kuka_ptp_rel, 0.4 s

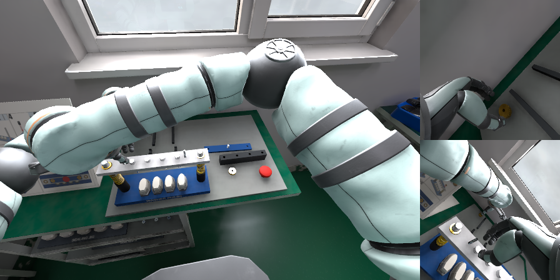R joints 115 12 -82 93 102 -110 142, 423 149 209, 3 -4 -100, 100 0 3, 19, tips 12 23 104, 20 54 105, 5 56 105. L joints 76 36 -65 56 70 -61 58, 706 180 61, 0 0 -100, -100 3 0, 44, tips 13 -11 105, 20 -67 105, 5 -67 105. Torso joints 230. Base. Head -9 41. Camera 150 -12 551, 64 -12 -76, -16 -99 2

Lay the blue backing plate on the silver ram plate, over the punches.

R: PTP_REL {A1 0.72, A2 0.32, A3 0.45, A4 -0.11, A5 0.91, A6 -0.28, A7 -0.29}
R: GRIP(27.1)
R: SET_middle({middle_x 1.0, middle_y 0.9, middle_z 0.0})
L: PTP_REL {A1 0.01, A2 -0.02, A3 0.00, A4 -0.05, A5 0.01, A6 0.01, A7 -0.04}
L: GRIP(43.3)
